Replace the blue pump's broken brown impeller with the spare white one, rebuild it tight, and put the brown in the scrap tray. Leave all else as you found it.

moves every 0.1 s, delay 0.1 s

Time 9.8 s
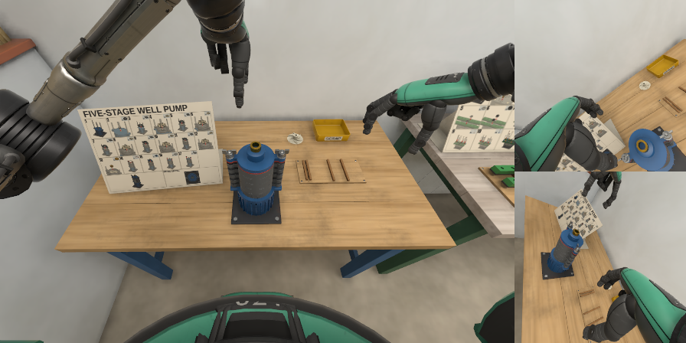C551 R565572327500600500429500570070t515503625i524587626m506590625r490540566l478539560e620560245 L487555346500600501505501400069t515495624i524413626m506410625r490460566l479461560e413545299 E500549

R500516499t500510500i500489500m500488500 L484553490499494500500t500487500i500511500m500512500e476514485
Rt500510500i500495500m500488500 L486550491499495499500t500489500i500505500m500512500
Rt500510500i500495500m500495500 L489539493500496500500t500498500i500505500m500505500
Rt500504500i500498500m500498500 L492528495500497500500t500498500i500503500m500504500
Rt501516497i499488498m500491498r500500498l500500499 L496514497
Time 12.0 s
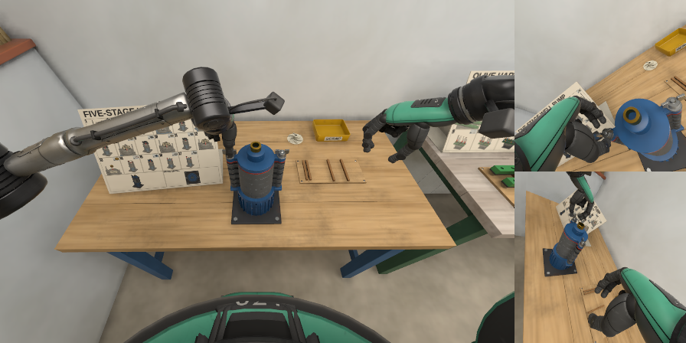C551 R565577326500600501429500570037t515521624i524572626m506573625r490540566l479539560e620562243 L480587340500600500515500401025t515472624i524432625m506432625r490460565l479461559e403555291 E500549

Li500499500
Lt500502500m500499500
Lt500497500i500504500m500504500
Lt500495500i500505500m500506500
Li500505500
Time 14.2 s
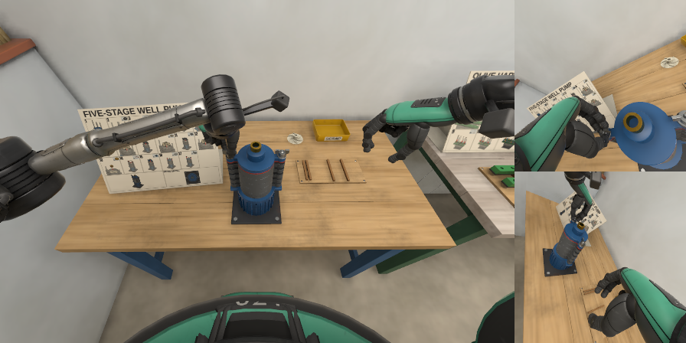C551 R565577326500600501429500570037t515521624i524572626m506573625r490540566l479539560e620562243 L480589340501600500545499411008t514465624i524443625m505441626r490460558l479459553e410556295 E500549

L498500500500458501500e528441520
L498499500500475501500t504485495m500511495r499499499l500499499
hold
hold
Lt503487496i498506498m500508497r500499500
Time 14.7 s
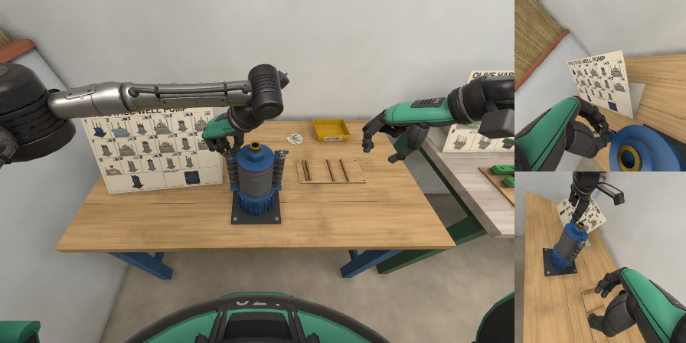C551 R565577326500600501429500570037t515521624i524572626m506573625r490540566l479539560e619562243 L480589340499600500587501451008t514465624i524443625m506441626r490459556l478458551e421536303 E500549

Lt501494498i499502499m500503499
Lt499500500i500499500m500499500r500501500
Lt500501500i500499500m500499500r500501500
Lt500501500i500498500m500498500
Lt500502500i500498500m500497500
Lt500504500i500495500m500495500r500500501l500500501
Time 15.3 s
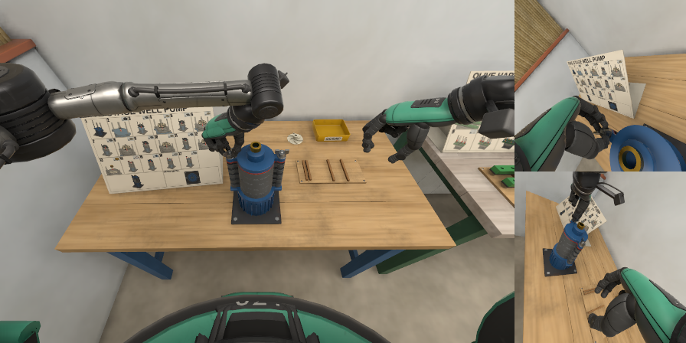C551 R565577326500600501429500570037t515521624i524572626m506573625r490540566l479539560e619562243 L480589340500600500587500450013t514468624i524441625m506439626r490459556l478458551e421536303 E500549

Lt500511500i500489500m500491500r500500503l501502503
Li500488500m500491500r500501503l501503504
Lr500501506l500501503
Ll500501502
Lt501501500l500500502
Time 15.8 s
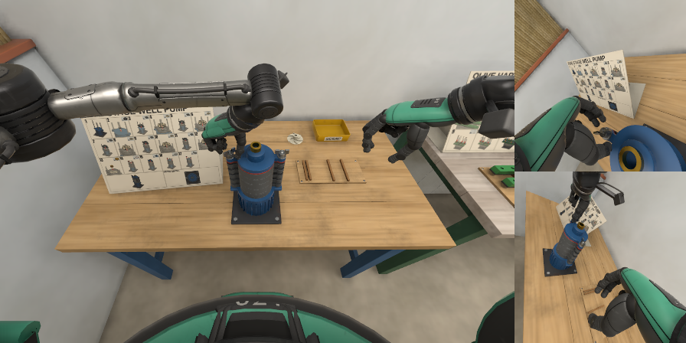C551 R565577326500600501429500570037t515521624i524572626m506573625r490540566l479539560e620562243 L480589340500600500587500450036t514479624i524428625m506428626r490460562l478460555e421537303 E500549

Lr500500502
Lr500500502l500500502
Lr500500502
Ll500500502
hold
L500500500500502500500e499495500
L500500505500520500500l501500501e487485496
L500500511500544499500e470482489
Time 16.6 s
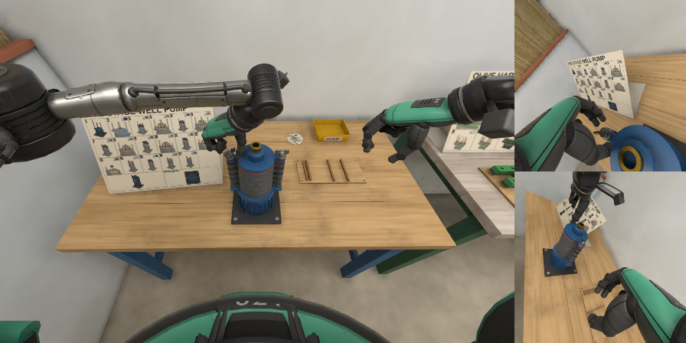C551 R565577326500600501429500570037t515521624i524572626m506573625r490540566l479539560e619562243 L480589340500600500586500449037t515479624i524427625m506428626r490460565l478460558e421536303 E500549

L504499516500559499500e459485483
L509500518500564499500m501500499e461492481
L511499517500565499500e462496479
L508499514500564499500e465500478
L499499510501546499500
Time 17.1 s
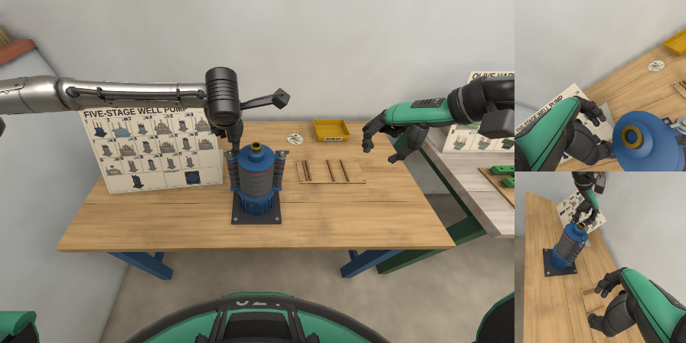C551 R565577326500600501429500570037t515521624i524572626m506573625r490540566l479539560e620562243 L483589348500600499510499401038t515480625i524427625m506428625r490460566l479460559e405530296 E500549

R500499501 L488498507502524499500t497496499
L483499501501508499500t492495499
L481500496
L485501489t487501500
L490501484t488506501
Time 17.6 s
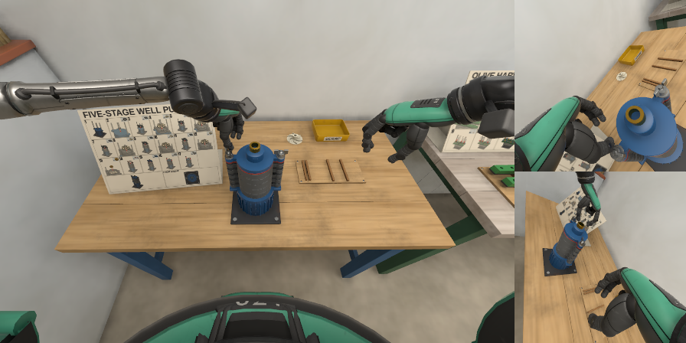C551 R565577326500600501429500570037t515521624i524572626m506573625r490540566l479539560e619562243 L479588349500600500468500405029t519471623i524427625m507428625r490460566l479460559e393531288 E500549

L499501482t491508501
L506501483t496509501
L512500489t500507501
L516499494t504505501
L518499501t507501501
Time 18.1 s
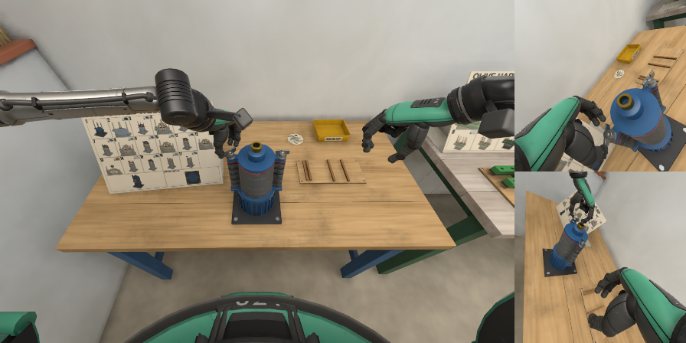C551 R565577327500600501429500570037t515521624i524572626m506573625r490540566l479539560e620562243 L479589343500600500467500406039t506481624i524427625m507428625r490460566l479460559e393531287 E500549

L516500507t507498500e512497511
L511500512t505497500e510497509
L505499515t503497500e507498506
L498498516
L493499514
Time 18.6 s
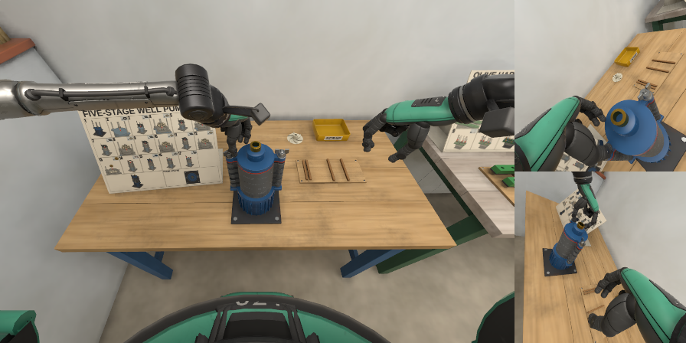C551 R565577326500600501429500570037t515521624i524572626m506573625r490540566l479539560e619562243 L486588346500600500467500406038t515481625i524427625m507428625r490460566l479460559e398530292 E500549

L488500510t499498499
L484500507t496496499
L482501502t492495499
L481501496t488497499
L485501489t488501500
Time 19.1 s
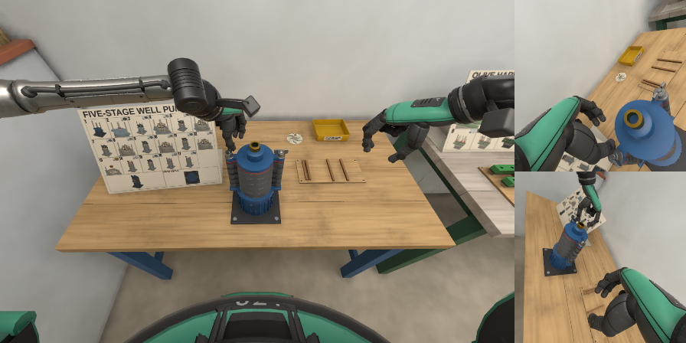C551 R565577326500600501429499570037t515521624i524572626m506573625r490540566l479539560e619562243 L480588350500600500468500405032t521474624i524427625m507428625r490460566l479460559e394531289 E500549

L489501485t489505500
L495501486500501500500t493508501
Lt497509501
L501500498t501507501
Lt503504501
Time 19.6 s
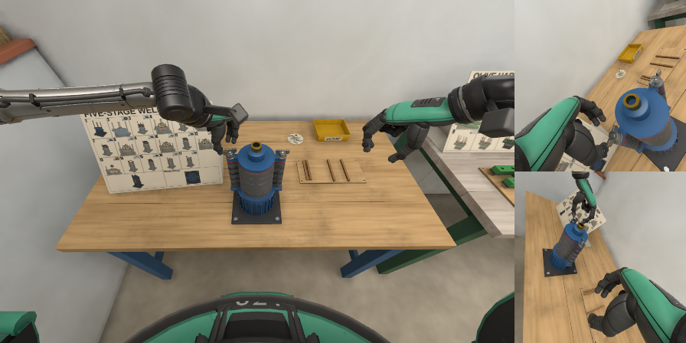C551 R565577326500600501429500570037t515521624i524572626m506573625r490540566l479539560e620562243 L477588346500600500467500406037t508479624i524427625m507428625r490460566l479460559e392531286 E500549

Lt505501501
Lt506500501
L502499498t506498500
L506499493t506497500
L511499489t506496500
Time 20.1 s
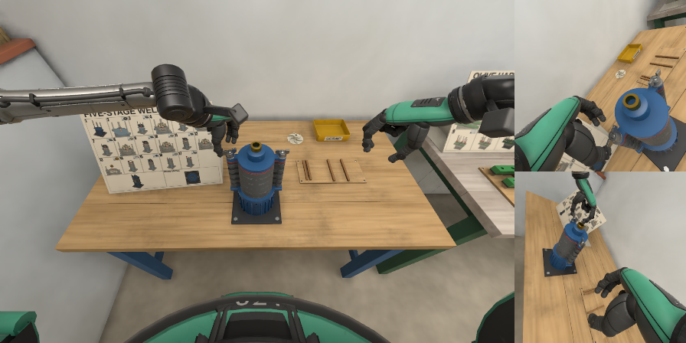C551 R565577326500600501429500570037t515521624i524572626m506573625r490540566l479539560e620562243 L477588345500600500467500406040t511482625i524427625m507428625r490460566l479460559e392531286 E500549

L515499491t507495500e508497507
L517499497t508494500e512496510
L517499504t503495499
L513500509t498500500
L507500513
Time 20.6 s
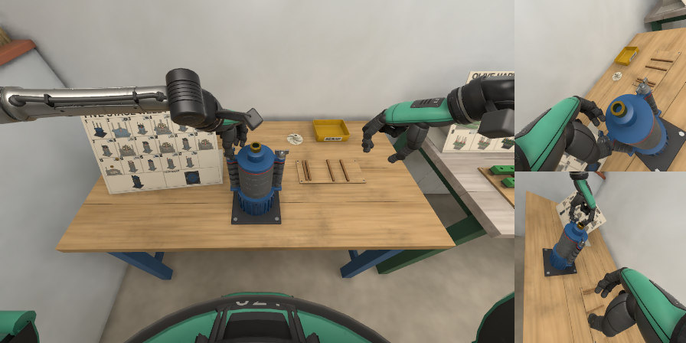C551 R565577327500600501429500570037t515521624i524572626m506573625r490540566l479539560e619562243 L484589343500600500467500406035t518477624i524427625m507428625r490460566l479460559e395530290 E500549

L502500515
L496500515
L491500512
L486499509
L483499504t495498499
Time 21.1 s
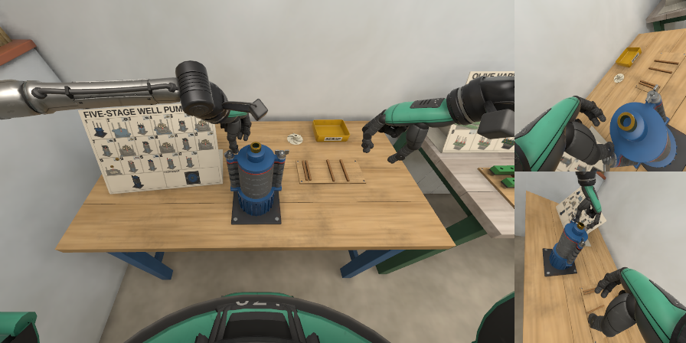C551 R565577327500600501429500570037t515521624i524572626m506573625r490540566l479539560e619562243 L484589350500600500467500406037t519479625i524427625m507428625r490460566l479460559e397531291 E500549

L482500498
L483500492t492501499
L488501486t491504500
L495501483t493508501
L502501482t496509501
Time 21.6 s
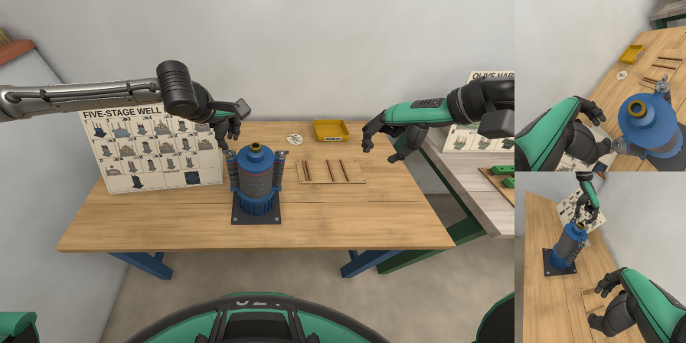C551 R565578326500600500429500570037t515521624i524572626m506573625r490540566l479539560e619562243 L478588348500600500467500406030t514473623i524427625m507428625r490460566l479460559e393531287 E500549

L509500485t499508501e502497502
L514499490t502506501
L516499497t504503501
L516498503t506501501
L513499506t507499501
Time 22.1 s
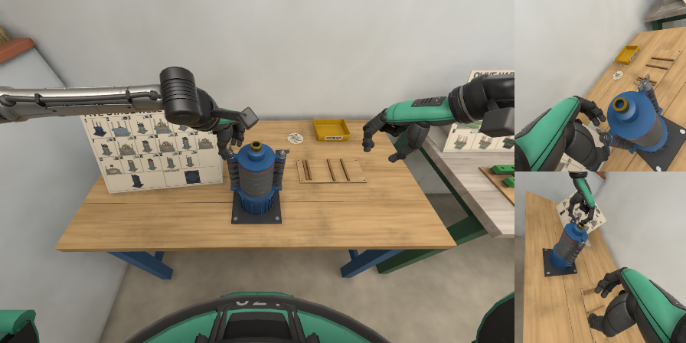C551 R565577326500600501429500570037t515521624i524572626m506573625r490540566l479539560e620562243 L482588342500600500467500406041t509483624i524427625m507428625r490460566l479460559e394530288 E500549

L508499504t507497500
L501500500t506495500
L493500496t505494499
L487500493t502494499
L485500491
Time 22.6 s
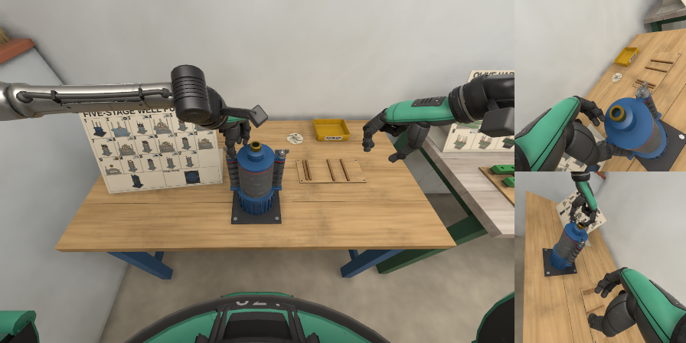C551 R565577326500600501429500570037t515521624i524572626m506573625r490540566l479539560e619562243 L484588343500600500467500406038t517481624i524427625m507428625r490460566l479460559e394530289 E500549

L486500492t498498500
L492500495t498500500
L498500498t498501500
hold
hold
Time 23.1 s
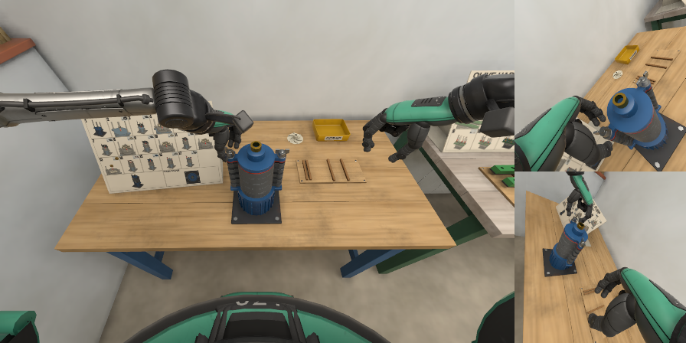C551 R565577326500600501429500570037t515521624i524572626m506573625r490540566l479539560e620562243 L479588340500600500467500406036t516478624i524427625m507428625r490460566l479460559e391531286 E500549

L507500504
L513500509
L515500511
L512500510e512496510
L507499511
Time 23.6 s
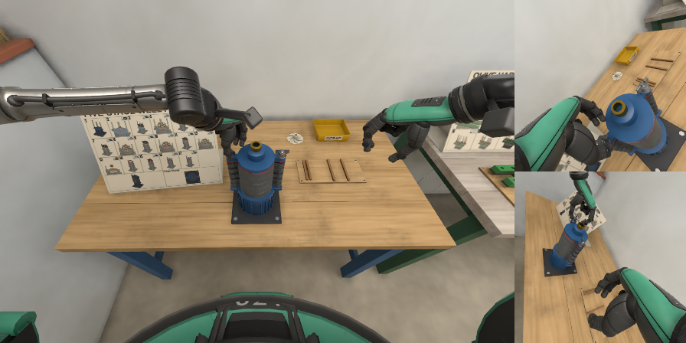C551 R565577326500600501429500570037t515521624i524572626m506573625r490540566l479539560e620562243 L484588343500600500467500406038t515480624i524427625m507428625r490460566l479460559e396530290 E500549

L504499513t501497500
L499499514t501495500
L495500514t500493500
L490500512t498491499
L486500509t495492499
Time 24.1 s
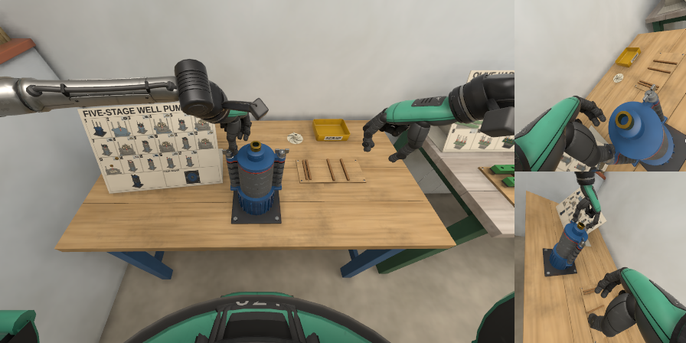C551 R565577326500600501429500570037t515521624i524572626m506573625r490540566l479539560e619562244 L485588349500600500467500406040t520482625i524427625m507428625r490460566l479460559e398530292 E500549

L484500504t492493499
L484500499t492496499
L488501498t491499500
Lt492503500
Lt495505501
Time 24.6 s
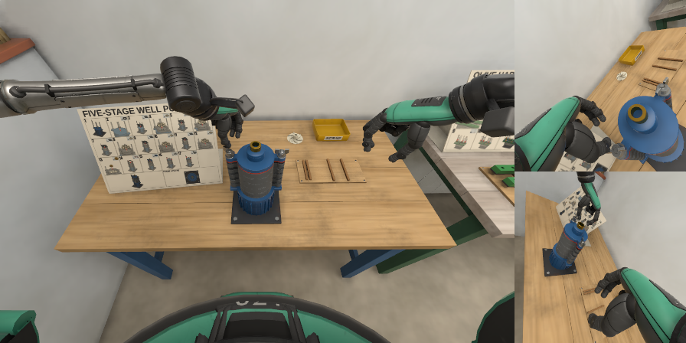C551 R565577326500600501429500570037t515521624i524572626m506573625r490540566l479539560e620562243 L479587350500600500467500406029t515471623i524427625m507428625r490460566l479460559e394530289 E500549

Lt497506500
Lt498507501
Lt499507501
Lt500507501
Lt501506500
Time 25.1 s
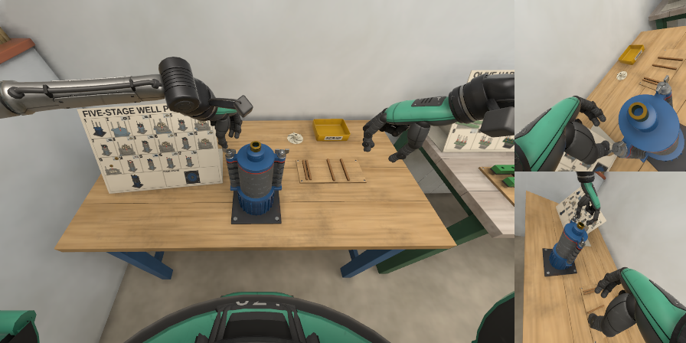C551 R565577326500600501429500570037t515521624i524572626m506573625r490540566l479539560e619562243 L479588350500600500467500406034t511476624i524427625m507428625r490460566l479460559e394530289 E500549

Lt502506500
hold
Lt502505501
Lt502504501
L499500494t503504501
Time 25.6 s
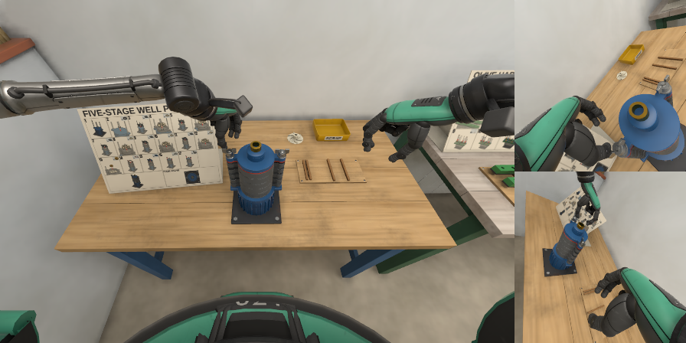C551 R565577326500600501429500570037t515521624i524572626m506573625r490540566l479539560e620562243 L479588350500600500467500406037t513479624i524427625m507428625r490460566l479460559e394530288 E500549

L498499490t503503500
L499499487t503503500
L500499486
L504500487
L508499489
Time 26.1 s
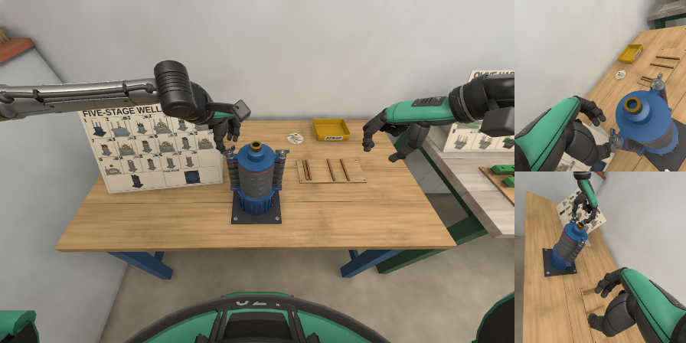C551 R565577326500600500429500570037t515521624i524572626m506573625r490540566l479539560e620562243 L478588346500600500467500406037t514480624i524427625m507428625r490460566l479460559e392530287 E500549

L511499492t503502500
L513499496t503501500
L513499501t504499500e509496508
L512499505
L508499505t504497500
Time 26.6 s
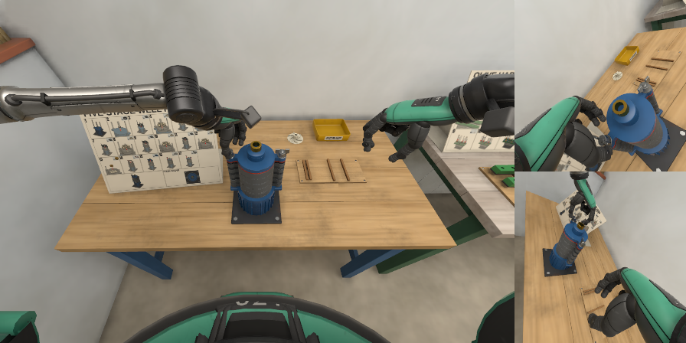C551 R565577326500600501429500570037t515521624i524572626m506573625r490540566l479539560e620562243 L483588343500600500467500406041t514483624i524427625m507428625r490460566l479460559e396530290 E500549

Lt504495500
L497500498t503494500
L491500493t502494500
L487500490t501494500
L487500489t498498500
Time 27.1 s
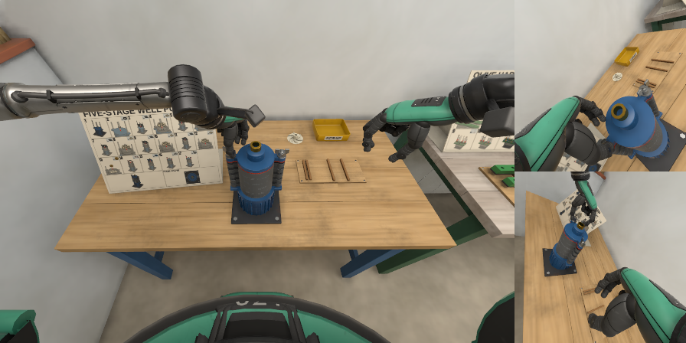C551 R565577326500600501429500570037t515521624i524572626m506573625r490540566l479539560e619562243 L483588343500600500467500406037t518479625i524427625m507428625r490460566l479460559e395530289 E500549

L491500493t497501500
L496500497
hold
hold
L500500500500498500500t500497500i499502500m500502500
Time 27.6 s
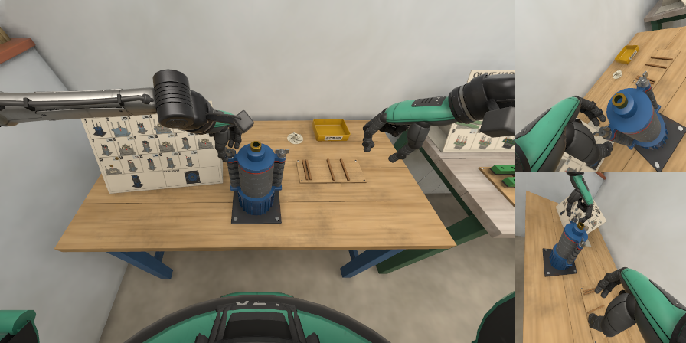C551 R565577326500600501429500570037t515521624i524572626m506573625r490540566l479539560e620562243 L480588340500600500467500406036t515478625i524427625m507428625r490460566l479460559e392530286 E500549

L500500500500495500500i499501500m500501500
L500500500500494500500t500492498i499504499m499503499r500499499l500500499
L500500500500495500500t500499500i500501500m499500500r500500501l500500501
L500500500500497500500t500494499i500503500m500502500r500499500l500501500
Lt500502501i500500501m500500501r500500501
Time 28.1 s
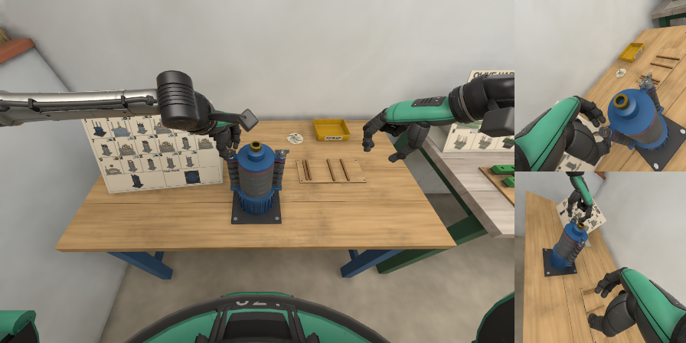C551 R565577326500600501429500570037t515521624i524572626m506573625r490540566l479539560e620562243 L479588340500600500473500404028t515473624i523430625m506430624r490460565l479460559e392530287 E500549

Lt500498500i500501500m500501500
Lt500493498i500504499m500504499r500500498l500499498
Lt500497500i500505500m500505500r499500500l500500501
Lt500498501r500500501
Li500503501m500503501r500500501
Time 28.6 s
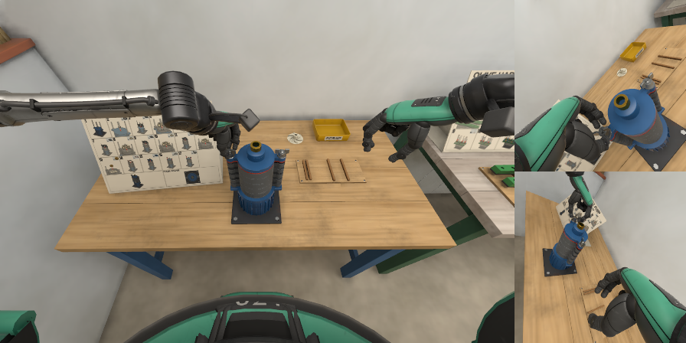C551 R565577326500600501429500570037t515521624i524572626m506573625r490540566l479539560e620562243 L480588340500600500474500403019t515468623i523435625m506434625r490460565l478461559e393530287 E500549

Lt500498500i500505500m500504500
Lt500496500i500506500m500505500
Lt500495500i500506500m500505500
Li500506500m500505500
Lt500496499i500503499m500502499l501500499
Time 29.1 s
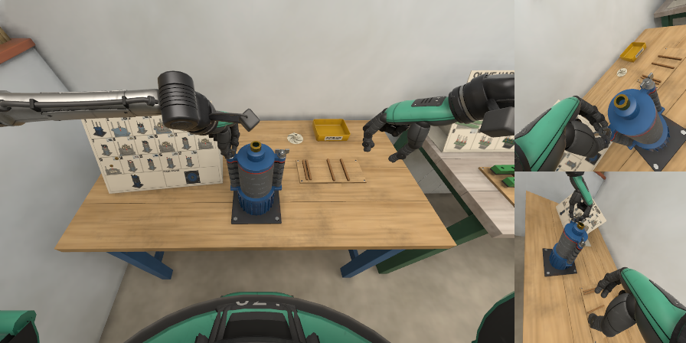C551 R565577326500600501429500570037t515521624i524572626m506573625r490540566l479539560e620562243 L480588340500600500474500403012t515467625i524441626m506439626r490460566l478461560e393530287 E500549

Lt501489496i499505497m500504497r500500497l501499498
Lt501483493i498507496m500507496l501500497
Lr500500497l501500497
Lt501484494i498509497m500508497r500500497l501500497
Lr500500497
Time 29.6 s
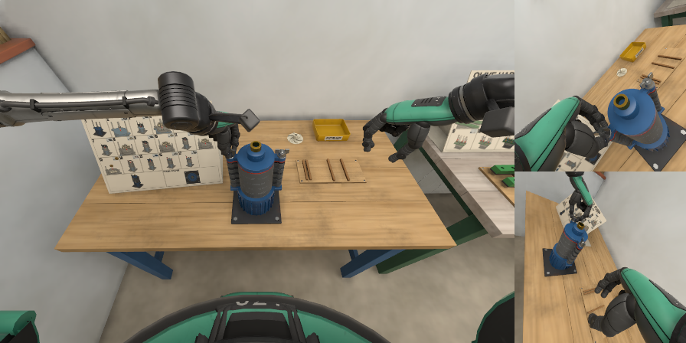C551 R565577326500600501429500570037t515521624i524572626m506573625r490540566l479539560e620562243 L480588340500600500474500403009t516465624i523441625m506440625r490460563l479461557e393530287 E500549

Lr500500497l500500498
Lr500500497l500500498
hold
L500499500500496500500r500499497l500499498
L500500500500479500500
